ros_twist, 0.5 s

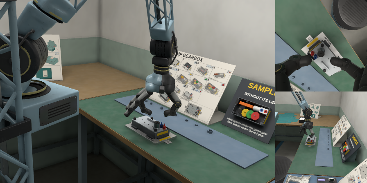R 527 -196 105, 2 1 -100, -52 85 0, 45, tips 0 -36 157, 30 119 162, 0 33 160, -30 119 161. Camera -465 -759 579, 79 53 -32, 57 -82 5

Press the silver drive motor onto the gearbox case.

twist: {linear: {x: -0.090, y: -0.055, z: 0.084}, angular: {x: 0.00, y: 0.00, z: 0.00}}
gripper: {position: 0.046}
thumb: {thumb_x: 0.000, thumb_y: 0.000, thumb_z: 0.000}
index: {index_x: 0.000, index_y: 0.002, index_z: -0.003}
middle: {middle_x: 0.000, middle_y: 0.000, middle_z: 0.000}
ring: {ring_x: 0.000, ring_y: 0.002, ring_z: -0.002}
